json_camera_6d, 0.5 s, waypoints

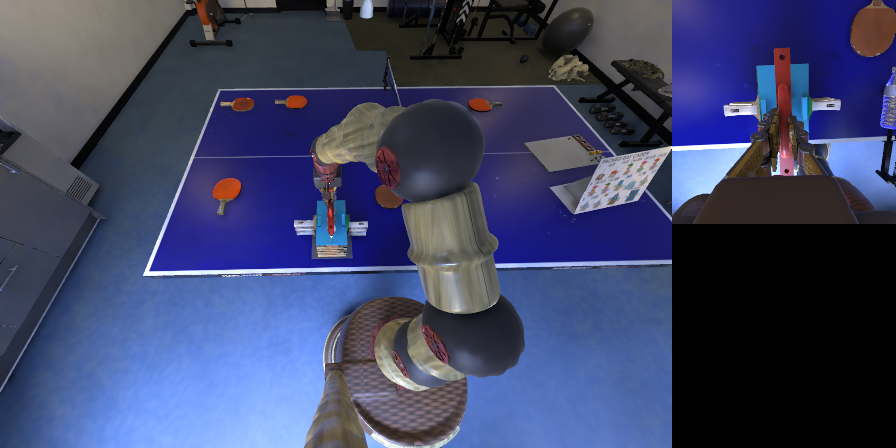R -24 -99 881, 2 39 92, 100 -3 -1, 12. Base. Head -3 60. Camera 1038, 0 -49 -87
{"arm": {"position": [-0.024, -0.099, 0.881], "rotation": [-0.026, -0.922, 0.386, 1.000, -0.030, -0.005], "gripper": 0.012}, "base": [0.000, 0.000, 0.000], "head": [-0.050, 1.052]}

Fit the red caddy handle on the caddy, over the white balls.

{"arm": {"position": [-0.024, -0.095, 0.888], "rotation": [-0.026, -0.923, 0.384, 1.000, -0.030, -0.004], "gripper": 0.000}, "base": [0.000, 0.000, 0.000], "head": [-0.050, 1.052]}
